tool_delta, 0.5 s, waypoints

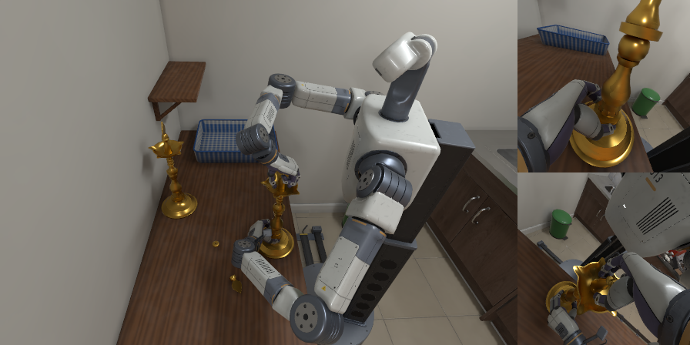R 98 602 662, 1 100 0, 97 0 26, 34, tips 15 23 124, 24 71 126, 7 71 125, -10 40 66, -21 39 59. L 93 871 666, 71 64 30, 31 11 -94, 41, tips 16 -17 124, 25 -77 125, 7 -70 126, -10 -43 56, -22 -42 51. Base. Camera 1721, 2 64 76, 100 -4 0

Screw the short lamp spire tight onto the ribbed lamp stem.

R502500501501500498500t500500500i500501499r500500500l500500499 L500499500499500499485t507466491i498516497m499518493r500501500l501500500 B500500500
